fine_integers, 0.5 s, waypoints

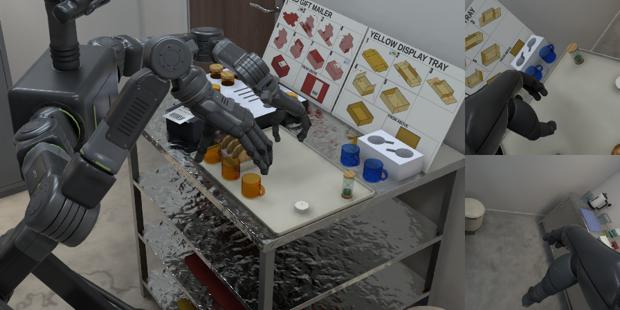R 430 -358 414, 0 0 -100, 100 0 0, 96, tips 15 -12 123, 21 106 124, 4 106 125, -13 107 122, -28 104 102. L 515 207 135, -1 0 -100, -96 -27 1, 47, tips 15 -16 125, 24 -78 125, 6 -77 125, -10 -41 66, -21 -39 59. Base. Camera 550 -1325 1036, -10 84 -53, 99 12 0
42962,-35765,41416,22219,22171,-53,9600,1493,-1202,12307,2112,10564,12424,394,10632,12533,-1255,10667,12163,-2815,10435,10223,51535,20712,13532,24997,-18963,-55,4660,1508,-1591,12477,2367,-7765,12550,578,-7737,12534,-959,-4065,6568,-2135,-3933,5915,0,0,0

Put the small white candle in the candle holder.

42978,-35827,41402,22223,22181,-34,9600,1492,-1200,12307,2112,10562,12425,393,10631,12533,-1256,10666,12164,-2816,10434,10224,55197,8996,10812,24720,-19424,-58,4649,1504,-1618,12475,2363,-7735,12545,575,-7744,12530,-961,-4010,6515,-2118,-3933,5918,5,3,-5
